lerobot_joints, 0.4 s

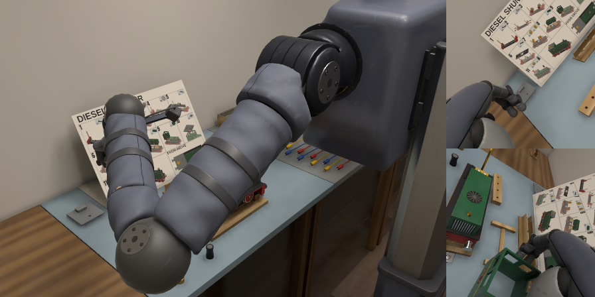R joints 45 58 -69 100 86 -45 -38, 476 -209 154, 1 -1 -100, 38 93 0, 63, tips 15 7 124, 23 85 126, 6 85 125, -10 42 56, -22 42 51. L joints -1 60 -4 128 52 -68 16, 437 300 262, 0 0 -100, -94 34 0, 60, tips 15 -9 124, 24 -84 125, 6 -84 125, -10 -40 66, -21 -39 60. Torso joints 820. Base. Camera -257 766 774, 58 -66 -48, -75 -66 0
{"right_j1.pos": 45.2, "right_j2.pos": 57.8, "right_j3.pos": -69.1, "right_j4.pos": 100.2, "right_j5.pos": 85.9, "right_j6.pos": -44.7, "right_j7.pos": -38.0, "right_grip.pos": 66, "right_thumb_x.pos": 14.8, "right_thumb_y.pos": 7.3, "right_thumb_z.pos": 124.5, "right_index_x.pos": 23.5, "right_index_y.pos": 85.2, "right_index_z.pos": 125.6, "right_middle_x.pos": 6.2, "right_middle_y.pos": 85.3, "right_middle_z.pos": 125.3, "right_ring_x.pos": -10.0, "right_ring_y.pos": 41.9, "right_ring_z.pos": 56.3, "right_little_x.pos": -21.9, "right_little_y.pos": 41.8, "right_little_z.pos": 51.0, "left_j1.pos": -1.5, "left_j2.pos": 59.6, "left_j3.pos": -4.1, "left_j4.pos": 127.9, "left_j5.pos": 52.4, "left_j6.pos": -68.2, "left_j7.pos": 15.9, "left_grip.pos": 63, "left_thumb_x.pos": 15.1, "left_thumb_y.pos": -9.0, "left_thumb_z.pos": 124.4, "left_index_x.pos": 24.1, "left_index_y.pos": -84.0, "left_index_z.pos": 125.1, "left_middle_x.pos": 6.4, "left_middle_y.pos": -84.4, "left_middle_z.pos": 125.1, "left_ring_x.pos": -9.7, "left_ring_y.pos": -40.3, "left_ring_z.pos": 66.1, "left_little_x.pos": -21.4, "left_little_y.pos": -39.1, "left_little_z.pos": 59.6, "t1.pos": 819.5, "forward.pos": 0.0, "left.pos": 0.0, "turn_left.pos": 0.0}

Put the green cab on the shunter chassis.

{"right_j1.pos": 50.7, "right_j2.pos": 50.4, "right_j3.pos": -69.6, "right_j4.pos": 108.4, "right_j5.pos": 78.3, "right_j6.pos": -52.3, "right_j7.pos": -25.3, "right_grip.pos": 50, "right_thumb_x.pos": 15.7, "right_thumb_y.pos": 26.1, "right_thumb_z.pos": 123.3, "right_index_x.pos": 22.6, "right_index_y.pos": 75.7, "right_index_z.pos": 125.3, "right_middle_x.pos": 6.1, "right_middle_y.pos": 75.9, "right_middle_z.pos": 124.0, "right_ring_x.pos": -10.5, "right_ring_y.pos": 41.5, "right_ring_z.pos": 56.9, "right_little_x.pos": -21.4, "right_little_y.pos": 41.4, "right_little_z.pos": 51.3, "left_j1.pos": -1.5, "left_j2.pos": 59.7, "left_j3.pos": -4.0, "left_j4.pos": 127.8, "left_j5.pos": 52.4, "left_j6.pos": -68.2, "left_j7.pos": 15.9, "left_grip.pos": 63, "left_thumb_x.pos": 14.7, "left_thumb_y.pos": -8.7, "left_thumb_z.pos": 124.4, "left_index_x.pos": 24.1, "left_index_y.pos": -84.2, "left_index_z.pos": 125.1, "left_middle_x.pos": 6.3, "left_middle_y.pos": -84.6, "left_middle_z.pos": 125.2, "left_ring_x.pos": -9.7, "left_ring_y.pos": -40.2, "left_ring_z.pos": 65.9, "left_little_x.pos": -21.3, "left_little_y.pos": -39.1, "left_little_z.pos": 59.7, "t1.pos": 819.5, "forward.pos": 0.0, "left.pos": 0.0, "turn_left.pos": 0.0}
